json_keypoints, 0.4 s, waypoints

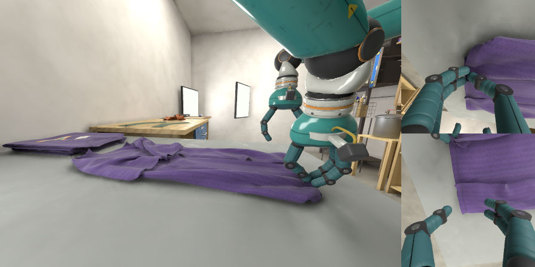R 423 -465 84, -8 8 -99, 74 67 -1, 60, tips 0 -39 146, 12 38 147, -12 38 146. L 300 -373 27, 15 -31 -94, 72 68 -11, 0, tips 0 7 143, 12 -6 144, -12 -9 145. Base. Head -28 10. Camera 178 -44 168, 87 -46 -17, -47 -88 0
{"right": {"points": [432.2, -474.6, 203.2, 393.5, -492.2, 84.1, 452.6, -438.6, 83.7], "thumb": [0.0, -39.0, 145.7], "index": [11.5, 37.9, 146.8], "middle": [-11.5, 37.8, 146.5]}, "left": {"points": [282.2, -335.4, 140.1, 307.3, -365.8, 26.3, 292.9, -379.4, 28.6], "thumb": [0.0, 7.3, 142.8], "index": [11.5, -5.6, 144.0], "middle": [-11.5, -9.5, 145.4]}, "base": [0.0, 0.0, 0.000], "head": [-0.489, 0.176]}

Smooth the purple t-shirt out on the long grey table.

{"right": {"points": [432.5, -475.9, 203.0, 393.2, -492.5, 83.8, 452.9, -438.3, 83.9], "thumb": [0.0, -39.7, 145.8], "index": [11.5, 38.5, 146.8], "middle": [-11.5, 38.4, 146.5]}, "left": {"points": [278.2, -338.5, 142.0, 311.5, -361.2, 27.0, 280.9, -390.3, 31.7], "thumb": [0.0, 20.1, 146.3], "index": [11.5, -18.9, 146.7], "middle": [-11.5, -19.2, 146.9]}, "base": [-0.3, -0.5, 0.000], "head": [-0.487, 0.176]}
